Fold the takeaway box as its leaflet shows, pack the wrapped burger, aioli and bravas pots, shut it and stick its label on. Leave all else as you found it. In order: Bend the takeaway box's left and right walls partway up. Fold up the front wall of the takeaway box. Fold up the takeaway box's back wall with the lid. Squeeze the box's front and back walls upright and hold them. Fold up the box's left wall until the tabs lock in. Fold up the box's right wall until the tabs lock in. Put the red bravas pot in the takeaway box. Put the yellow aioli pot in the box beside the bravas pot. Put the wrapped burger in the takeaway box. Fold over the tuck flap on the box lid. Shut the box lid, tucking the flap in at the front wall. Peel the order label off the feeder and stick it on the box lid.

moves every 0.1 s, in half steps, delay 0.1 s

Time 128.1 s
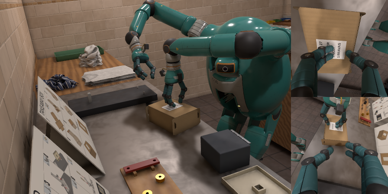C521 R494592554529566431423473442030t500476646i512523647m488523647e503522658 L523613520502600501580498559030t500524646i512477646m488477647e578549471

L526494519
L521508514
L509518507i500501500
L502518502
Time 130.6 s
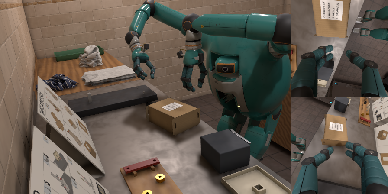C521 R494592554529566431423473443030t500476646i512523647m488523647e503523658 L540590499502600502581497559031t500524646i512477647m488477647e602537458

hold
hold
hold
hold
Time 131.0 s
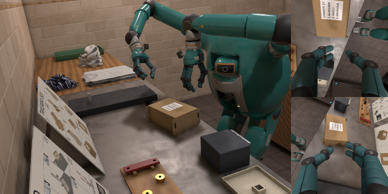C521 R494592554529566431423473442030t500476646i512523647m488523647e503522658 L540590499502600501581498559031t500524646i512477647m488477647e602537458

hold
hold
hold
hold
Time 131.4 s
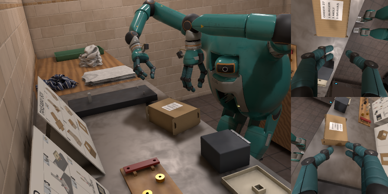C521 R494592554529566431423473442030t500476646i512523647m488523647e503522658 L540590499502600501581498559031t500524646i512477647m488477647e602537458

done
